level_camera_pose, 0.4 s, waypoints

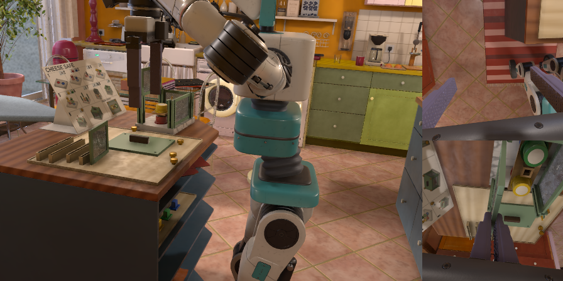R -241 250 1675, -20 82 -54, 94 0 -35, 5. L -134 185 846, 0 100 0, 16 0 99, 128. Base. Camera 1356, 2 32 95, 100 -5 0
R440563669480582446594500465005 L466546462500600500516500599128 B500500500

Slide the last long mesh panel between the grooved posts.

R440574669480582446594500465000
